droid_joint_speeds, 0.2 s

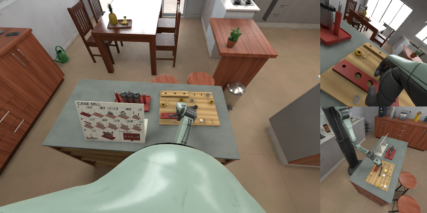R joints 10 8 90 16 -63 -21, 629 -22 39, 1 5 -100, 99 17 2, 20, tips 22 29 129, 23 83 130, 8 52 89, -14 49 80. Torso joints 797. Base. Head 11 56. Camera 100 13 906, 55 11 -83, 19 -98 0

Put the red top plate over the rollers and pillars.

[0.00, 0.00, -0.20, 0.03, 0.20, -0.06, 0.71, -0.020, -0.030, 0.026, -0.011, 0.032, 0.030, 0.000, 0.000, 0.000, 0.000, 0.000, 0.000, 0.000, 0.000, 0.000, 0.00, 0.00, 0.00]
